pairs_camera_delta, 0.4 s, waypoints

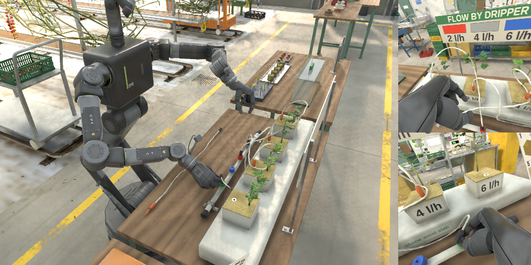R 89 198 1239, 67 39 63, 39 54 -75, 0, tips 15 43 123, 17 51 125, 7 44 68, -10 41 60, -22 40 55. L 203 -95 1311, 4 99 10, -100 4 -4, 11, tips 15 -28 125, 15 -65 126, 6 -44 74, -10 -41 66, -21 -39 60. Base. Camera 917, -1 -83 -56

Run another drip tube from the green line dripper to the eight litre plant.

R: position x=-18 y=-2 z=-5 grip=+1 thumb thumb_x=+1 thumb_y=+2 thumb_z=-1 index index_x=+0 index_y=-4 index_z=-1 middle middle_x=+0 middle_y=+0 middle_z=+2 ring ring_x=+0 ring_y=+0 ring_z=+1 little little_x=+1 little_y=+0 little_z=+1 | L: position x=+0 y=+0 z=+0 grip=+1 thumb thumb_x=+0 thumb_y=+0 thumb_z=+0 index index_x=+0 index_y=+0 index_z=+0 middle middle_x=+0 middle_y=+0 middle_z=+0 ring ring_x=+0 ring_y=+0 ring_z=+0 little little_x=+0 little_y=+0 little_z=+0
